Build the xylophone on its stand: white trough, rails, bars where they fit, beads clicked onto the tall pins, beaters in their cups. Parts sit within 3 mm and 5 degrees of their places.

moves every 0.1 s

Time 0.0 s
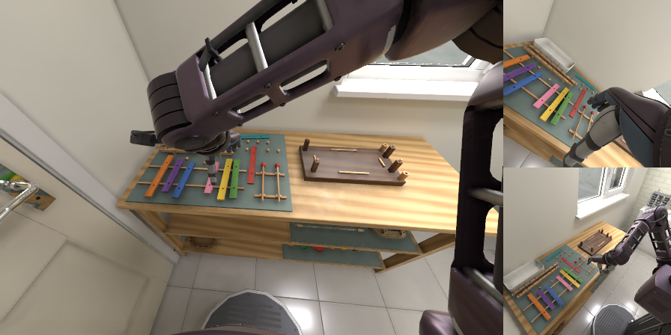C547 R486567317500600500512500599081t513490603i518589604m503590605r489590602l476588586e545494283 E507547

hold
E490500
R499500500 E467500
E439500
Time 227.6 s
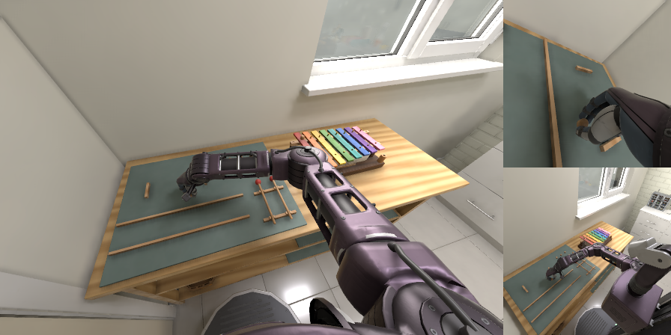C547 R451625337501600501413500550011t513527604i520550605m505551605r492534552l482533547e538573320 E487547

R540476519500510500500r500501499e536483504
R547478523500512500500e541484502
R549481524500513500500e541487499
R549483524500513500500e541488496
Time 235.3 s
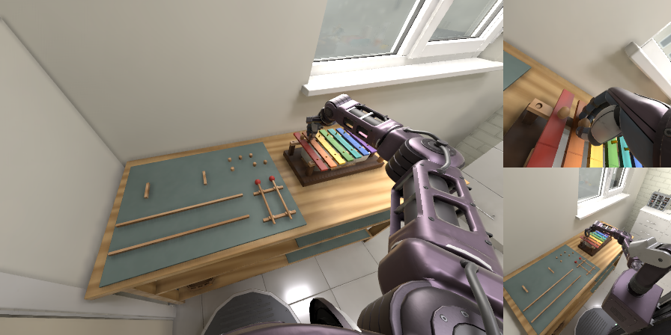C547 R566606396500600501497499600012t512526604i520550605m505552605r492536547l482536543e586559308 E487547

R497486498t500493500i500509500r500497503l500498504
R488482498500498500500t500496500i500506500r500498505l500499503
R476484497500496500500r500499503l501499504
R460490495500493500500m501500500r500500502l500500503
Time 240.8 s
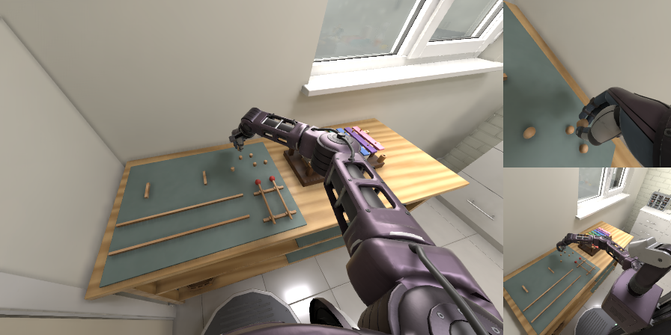C547 R493614388501600500449500586010t513526604i520549605m505549605r492534551l482533546e553564321 E487547

R550472501t500507498l500501499
R550474500r500501499
R551476501l500501499
R552478500t500505499
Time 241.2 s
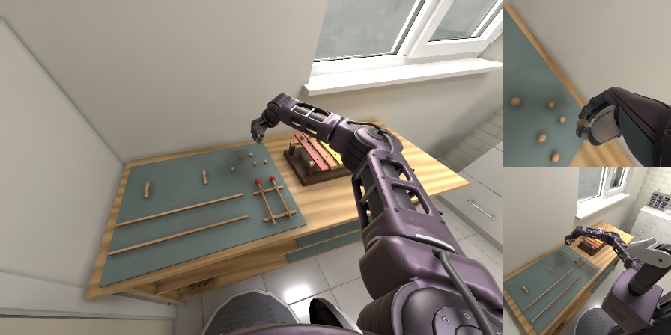C547 R513604388501600500448500586010t513527604i520549605m506550606r492535550l482534545e568559318 E487547

R553480501
R553481501t501504499
R550484501500500500500t501504499i499499500e526492486
R545487500t501503500m499498499r500500501l500499501e521493489
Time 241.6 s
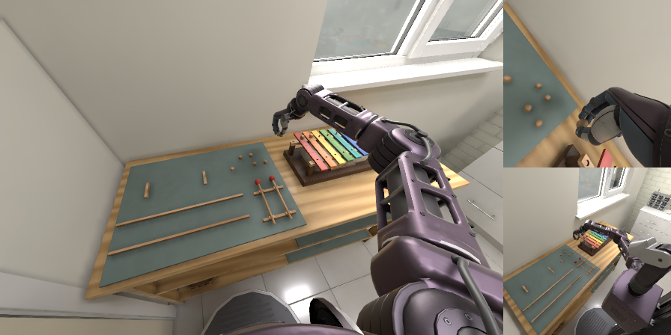C547 R533597389500600500448500586010t513526604i520549605m506549605r492535549l482535545e580557312 E487547

R538492500t500502500r500500502e517496489
R530497500l500499502e511501493
R519502500t500502499m500499499r500499502e507501495
R511505500i500499500l501500502
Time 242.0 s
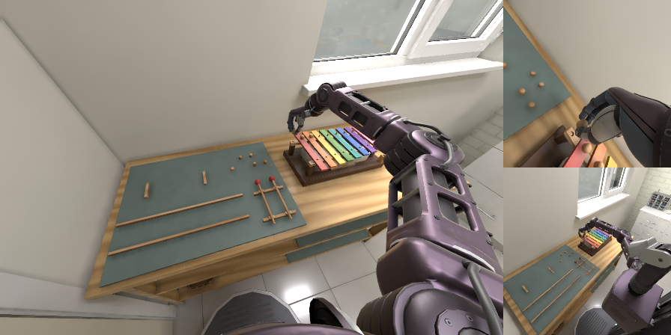C547 R546596390500600500448500586011t513525605i520549605m505549605r492535551l482533546e585556309 E487547

R504503499t499501500r500499502
Rt499502500m500499500
Rt500505499i500498499m500498500
Rt500504499r500501499
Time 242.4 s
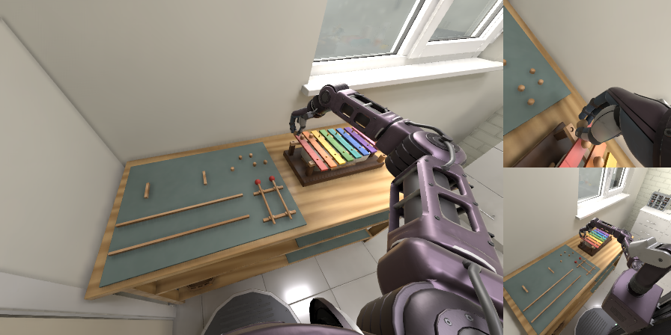C547 R547597390500600500448500586011t512525605i520549605m505549605r492534553l483534548e585556309 E487547

Rt500503499i500499499
Rt500502499m500499499
hold
R498499499t500501499r499500501
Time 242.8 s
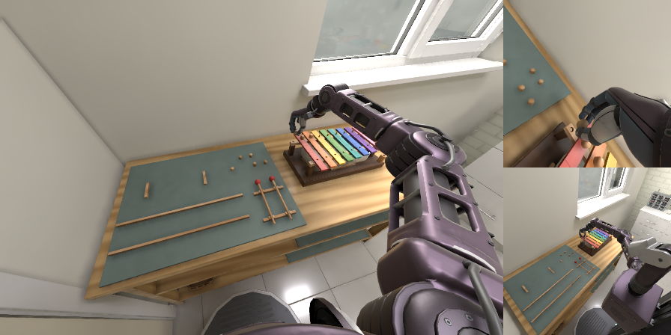C547 R547597390501600500448500586011t512525604i520549605m505549605r492535552l483534548e585556309 E487547

Rt501506499m500498499
Rt501508498i499498500m500497499r500500499l500500499
Rr500500498l500500498
Ri499496499
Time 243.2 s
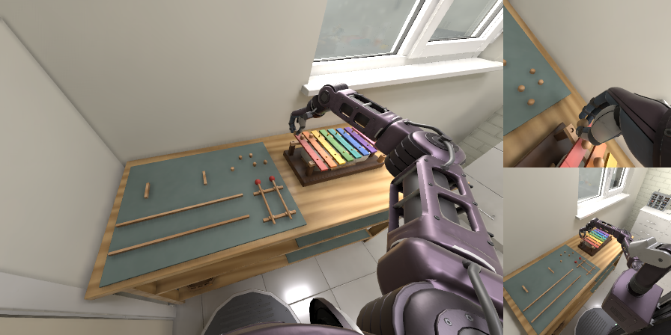C547 R547597390501600500448500586010t513527604i520549605m505549605r492534552l482534547e585556309 E487547

Rm500496499r500500498l500500498
Rt500505499r500500498 B500496500
Rt500504499i500497499m500497499r500501498l500501499 B501486500
Ri500498499 B502472500
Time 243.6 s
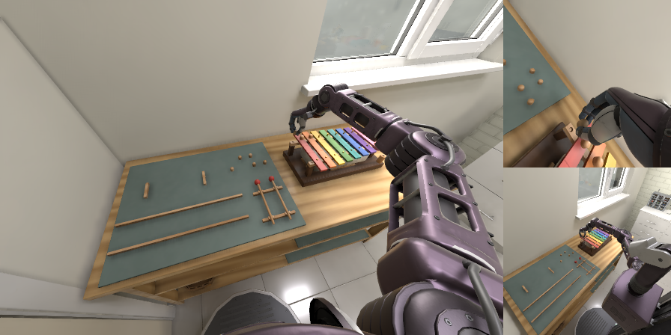C547 R548596390501600500448501586010t513526604i520549605m505549605r492535549l482534545e587556310 E487547

Rt500503500i500499500m500498499r500501500 B502460500
Rt500502500r500500501l500499501 B502452500
Rm500499499r500499502l500499502 B503450500
Rt500502499r500499502 B503454500
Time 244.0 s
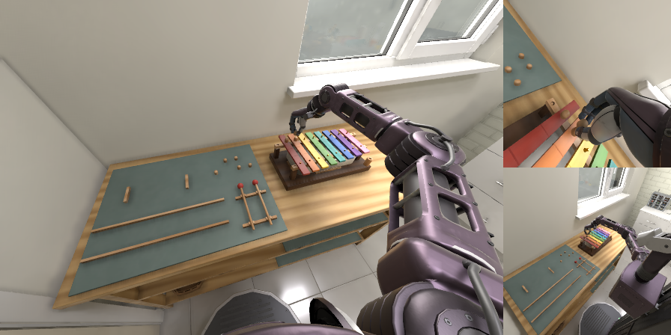C547 R547597390500600500448500586011t512526605i520549605m505549605r492535550l482534546e585556309 E487547

Rr500499502l501500502 B502464500
Rt500501500m500499500r500500502 B501478500
hold
Rt500503500
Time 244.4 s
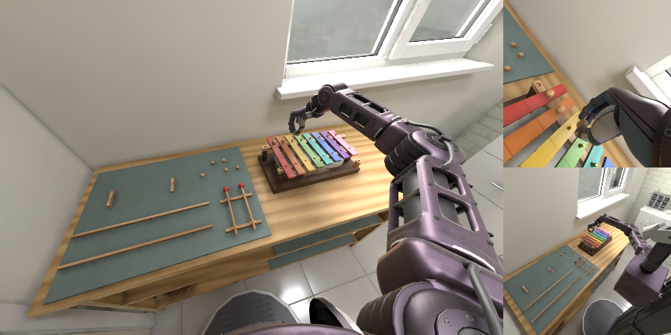C547 R546597390500600500448500586011t512525605i520549605m505549605r492534553l482534548e584556309 E487547

Rt501502500
Rr500500501
Rl500499501
Rt500502499i499500500
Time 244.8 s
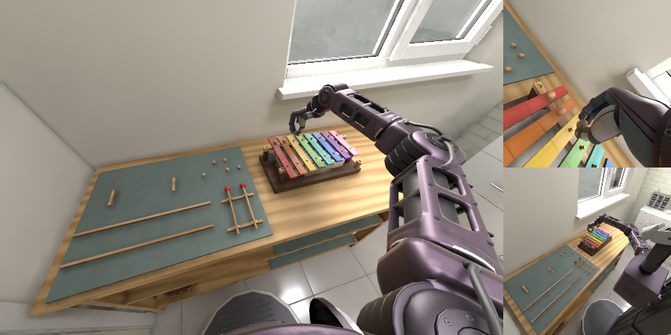C547 R547597390501600500448500586011t513525605i520549605m505549605r492534553l482533548e585556309 E487547

hold
hold
Ri500499500
hold
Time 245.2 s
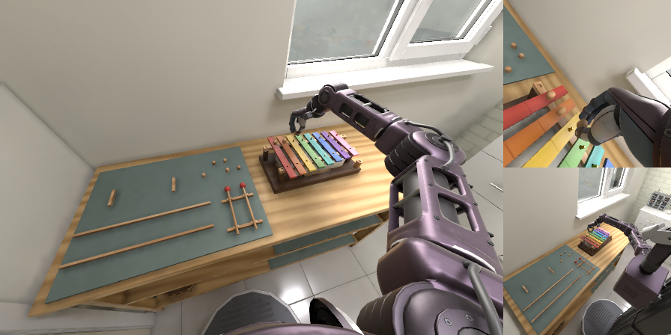C547 R547597390501600500448500586011t513525605i519549606m505549605r492534554l482533549e585556309 E487547

Rt499501500
Rr500500501
hold
hold
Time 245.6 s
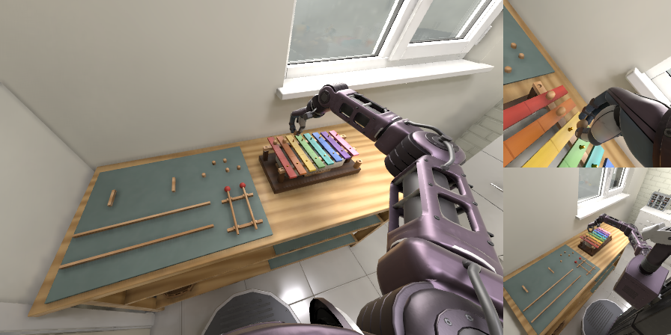C547 R547597390501600500448500586012t512525605i520549606m505549605r492534554l482533549e585556309 E487547

hold
hold
R499505499
R498512499t501502500
R498516500
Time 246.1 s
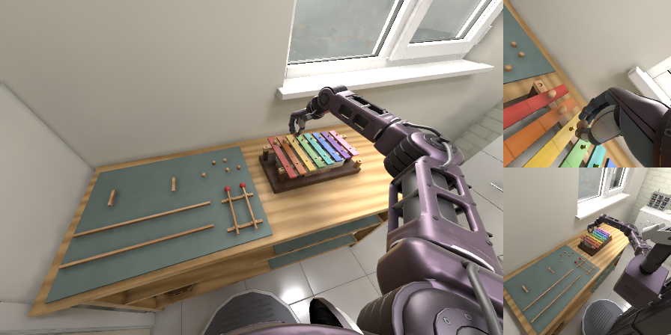C547 R547599390501600500448500586012t512525605i520549606m505549605r492534554l482533549e585557309 E487547

R498516500
R499513499
R500509499
R500504499
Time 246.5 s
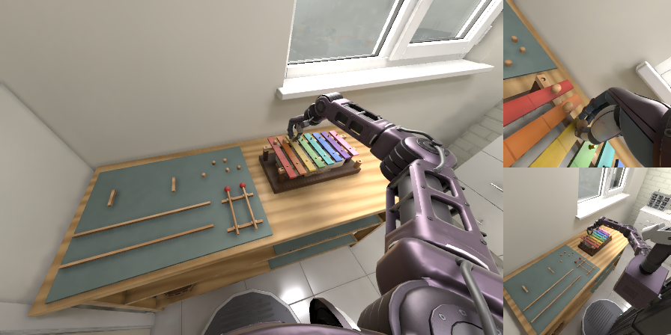C547 R547604390501600500448501586012t513525605i520549606m505549605r492534554l482533549e585560309 E487547

R499501499t500501499
hold
hold
hold
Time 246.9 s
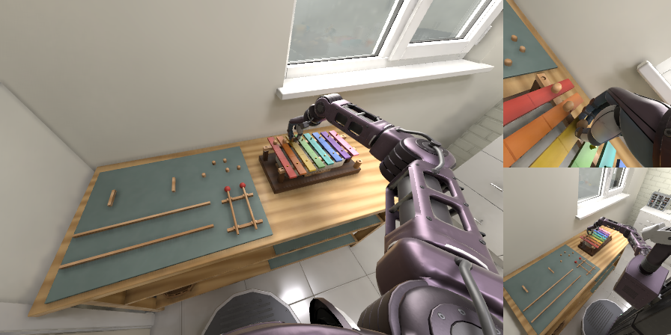C547 R547605390501600500448500586012t513525604i520549606m505549605r492534554l482533549e584560309 E487547

hold
R500500499t500508498i500498499m500498499
R499501499t501518494i499494497m500494497r500500498l500501499
Rt502526490i498489495m499489495l500500498
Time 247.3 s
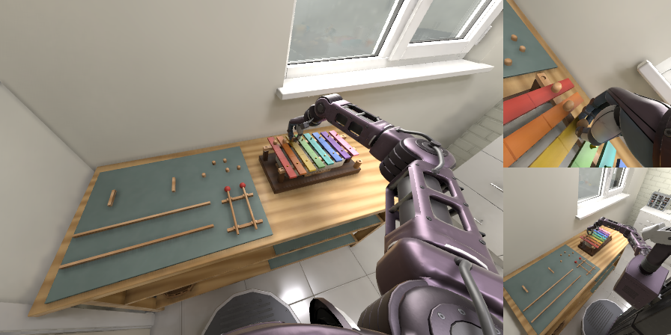C547 R547605390501600500448500586009t513527604i520548605m505549605r492534554l482533549e584560309 E487547

R499500499t503527488i498487494m499488493r500500498
R499501499m499487493r500500498l501500498
R499502499t503525489r500500498l501501498
R499504499t502523490i497490496m500488494r500500498
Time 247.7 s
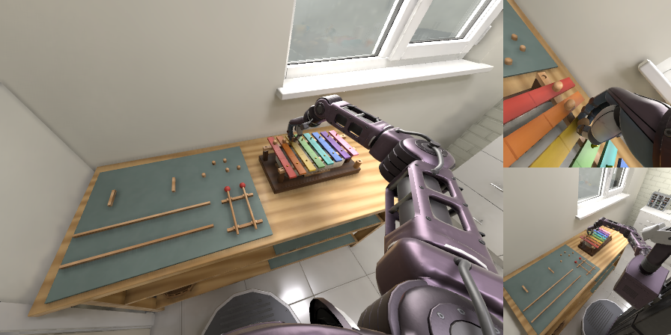C547 R547606390501600500448500586006t513529603i521546604m505548605r492534551l483533546e584560309 E487547

R499505499t502520492i497491497m500489495r500500498l500500498
R499507499t502518493i497493497m499491495r500500498l500500498
R499507499500500500500t502515495i497494498m499492497r500500498
R499507500t502511496i498495498m499494497r499501498l500501499
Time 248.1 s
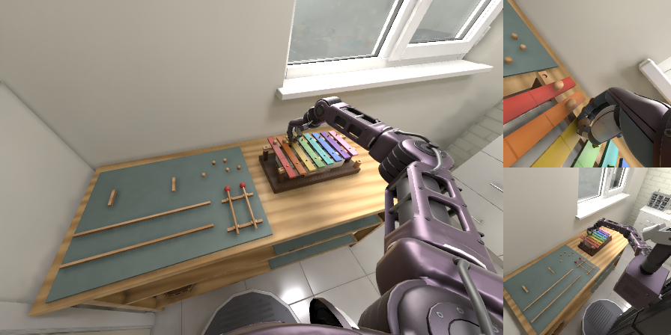C547 R547607390500600500448500586006t512528604i520547605m505548604r492534549l482534544e585561310 E487547

Rt502511497i499496499m500495499
Rt502510497
Rt502514495i499494498m500494498r500501499l500501499
Rt502512496i499495498m500495498
R499503499r500501499
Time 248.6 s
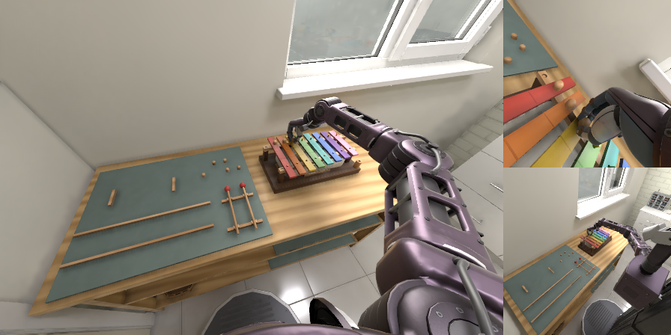C547 R547607390500600501448500586007t513528604i520547605m505548605r492536547l482535543e584561310 E487547

R499501499t501511497
R499498499t501510497i498496498m500496498
R499496499
R499496499t501511497
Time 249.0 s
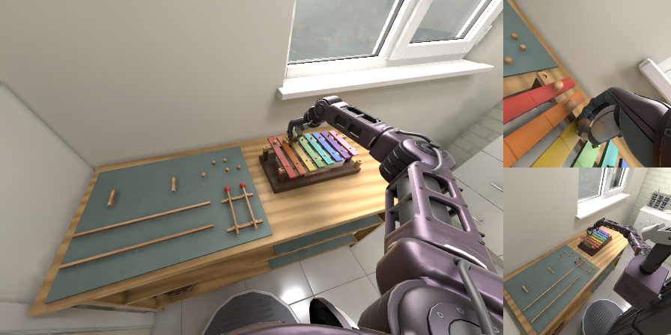C547 R547606390500600500448500586008t513527604i519548605m505548605r491536547l482535542e585561309 E487547

hold
R499498499
hold
hold
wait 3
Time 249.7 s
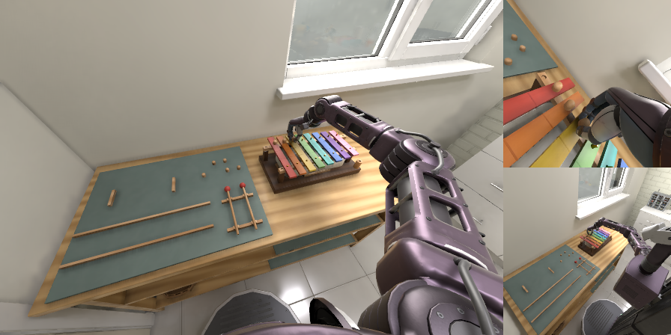C547 R547606390500600500448500586008t513528604i519548605m505548605r491536547l482535542e585561309 E487547

R499501499t500505498i500497499m500498499
R499503499t500501500i500499500m500499500
Rt500498500i500502500m500502500
Rt500496500i500505500m500504500
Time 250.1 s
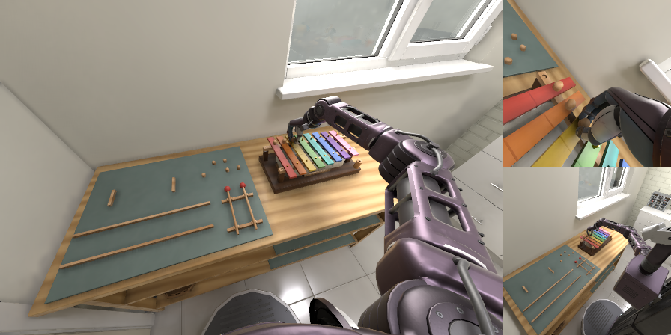C547 R547607390500600500448500586011t512525604i520549605m505549605r491536547l482535542e585561309 E487547

R500497499t500496500i500505500m500505500
R501494498
R501493498t500499500i500503500m500504500r500500501l500499501
Ri500503500r500498505l500498504
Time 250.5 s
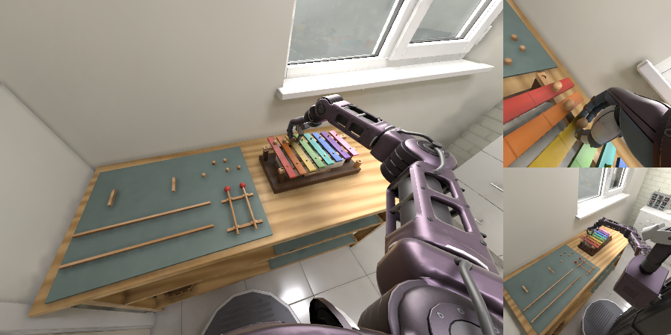C547 R547605390500600500448500586019t512523604i520554605m505554605r492536548l482535543e585560309 E487547

Rr500499504l500499503
Rr500498504l501499505
Rr500498503
Rl500499503
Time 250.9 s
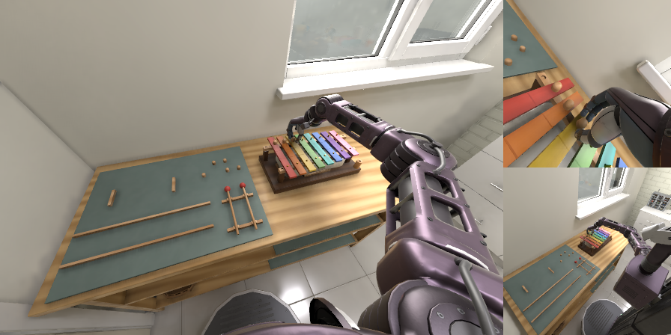C547 R547605390500600500448500586021t512522604i520556605m505556605r492533553l482533548e585560309 E487547

Rr500500502
Rt500505500i500497500m500496500r500501502l500500502
hold
Rm500496500
Rt501500500i500501500m501500500
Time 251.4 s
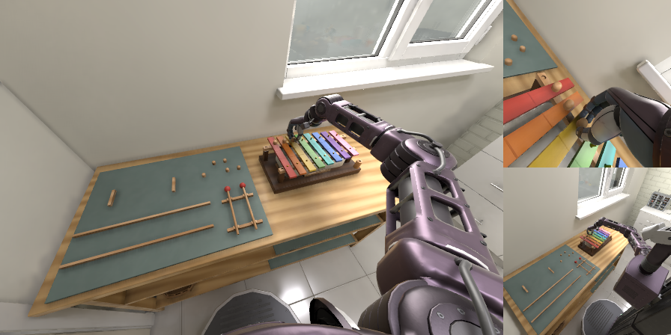C547 R547605390500600500448500586013t512527604i520553605m505552605r492534555l482533550e585560309 E487547

Rt501505499i500499500m500498499r500500499l500500499
Rt501507498i500498500m500497499r500500497l501500498
hold
Rt500505499l501500498
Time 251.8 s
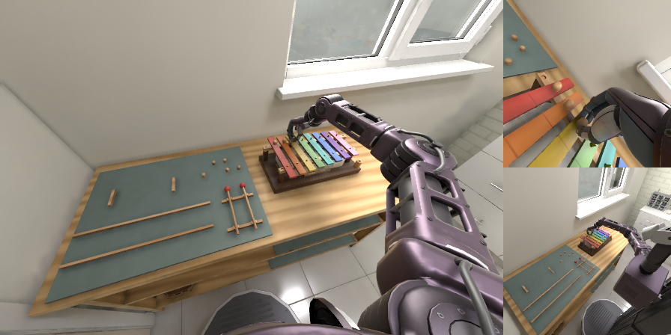C547 R547605390500600500448500586011t513528604i520552605m505551605r492534553l482533549e585560309 E487547

Ri500498499r500500498l500500498
Rm500497499r500500498l500500498
Rt500505498r500500498l500500498
Rt500506498r500501498
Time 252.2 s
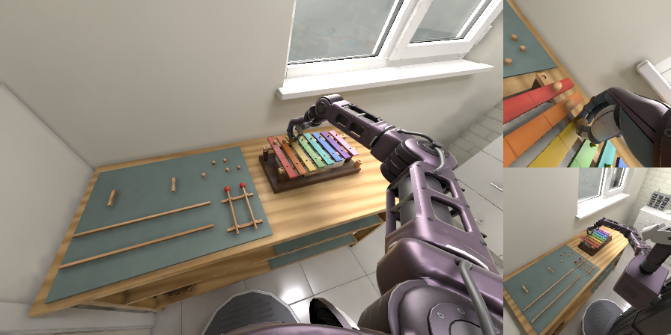C547 R547605390500600500448500586010t513528604i520552604m505551605r492533551l482533546e585560309 E487547

R499497499l500501498
R499494499
R499490499
R499487499
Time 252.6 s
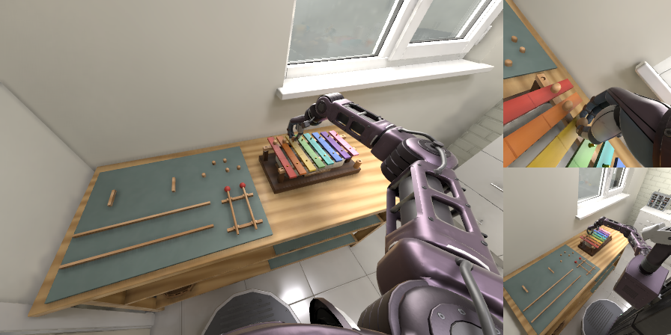C547 R547603390500600500448500586010t513529604i520552604m505551605r492534549l482534545e585560309 E487547

R499487499i499498500m500497499r500501499
R500490499
R500494499
Rl500501499
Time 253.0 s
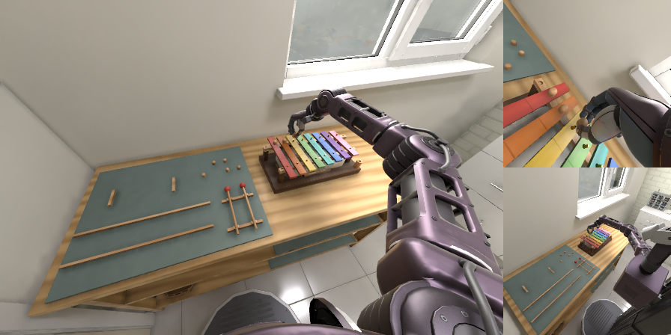C547 R547600390500600500448500586010t513529604i520552605m505551605r492535549l482534544e585558309 E487547

hold
hold
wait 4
R499503499
R499507498
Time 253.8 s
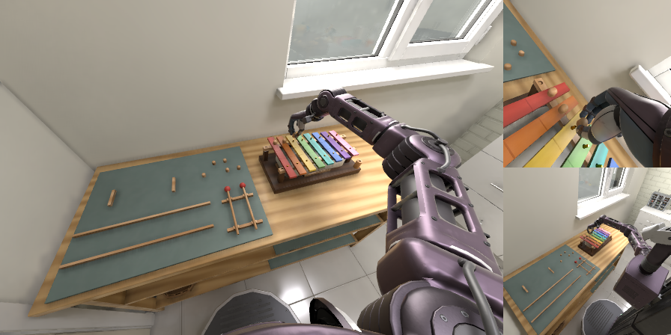C547 R547600390500600500448500586010t513529604i520552605m505551605r492535548l482535544e585558309 E487547

R499510498
R500509498
R500508499
R499505499
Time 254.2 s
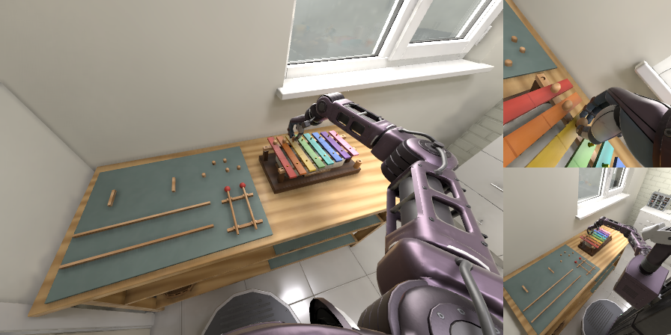C547 R547604390500600500448500586010t513529604i520552605m505551605r492535548l482535544e585560309 E487547

R499503499500500501500
hold
R500500499500500500500
R499499499
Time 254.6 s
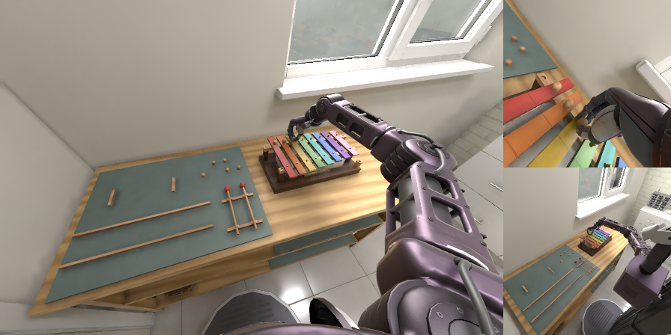C547 R547605390500600500448500586010t513529604i520552605m505551605r492535548l482535544e585561309 E487547

hold
hold
R499500499t500512496i499494498m499493497l500500501
R499501499t502521491i499489496m499488494
Rt503526488i498487495m499486493l501500500
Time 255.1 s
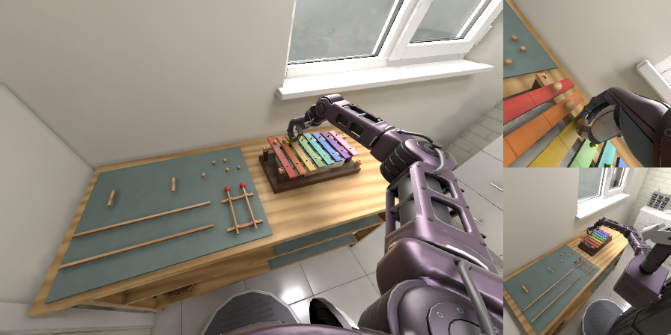C547 R547605390500600500448500586008t513529604i520551605m505550604r492535548l482535544e585561309 E487547

Rt501519493i499492497m500491496r499501499l500500499
R499501499t501517493
R499503499
R499506499r500500499
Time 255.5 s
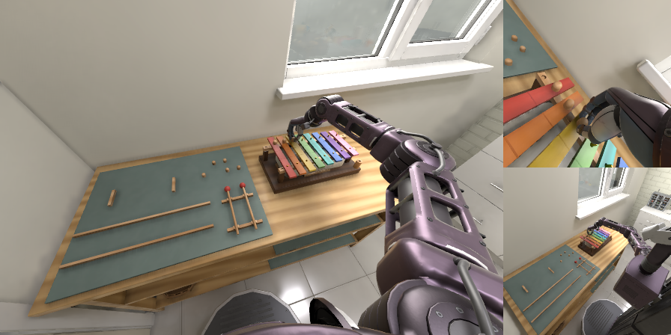C547 R547605390500600500448500586007t513529604i520550604m505549604r491536548l481535543e585561309 E487547

R499508499t501521492i498491497m500491496
R499509499t502523490i498490496m500490495
R499507499t503525488i498489495m500489494
Ri498489496
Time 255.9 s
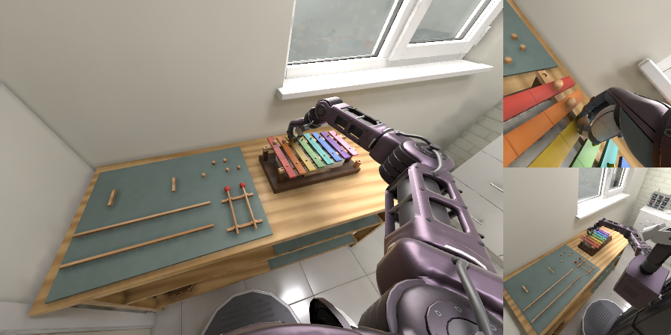C547 R547607390500600501448499586006t513530603i520550604m505548604r491536547l481535543e585562309 E487547

hold
hold
R498503499t501520492i498491497m499492497
R498500499t501517494i498493498m499494498
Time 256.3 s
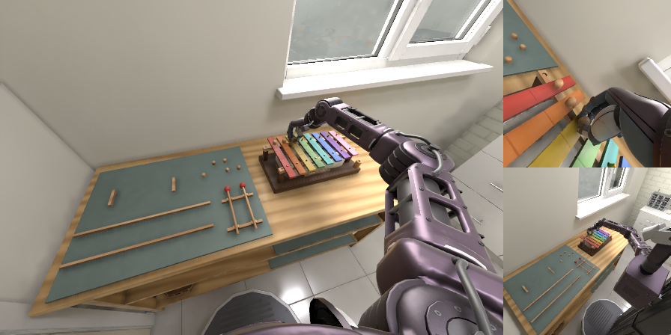C547 R547607390500600500448499586006t513531603i521550604m505548603r491536547l481535543e585562309 E487547

R498497499t501514495i498494498m499495498e501494500
R498496500t501513495i498495498m500495498e500496500
R499496500t501512496m500495498e500497500
R499496499t500509497i499495498m500496498
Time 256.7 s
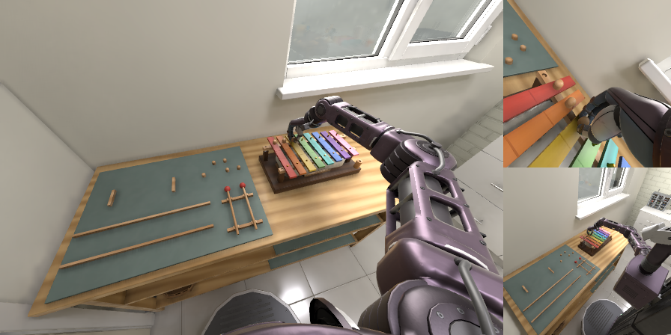C547 R547606390500600500448500586007t513530604i520551605m505549604r491536547l481535543e585561309 E487547

Rt500510497
hold
Rt501510497i499496499
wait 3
R499497499t500509497
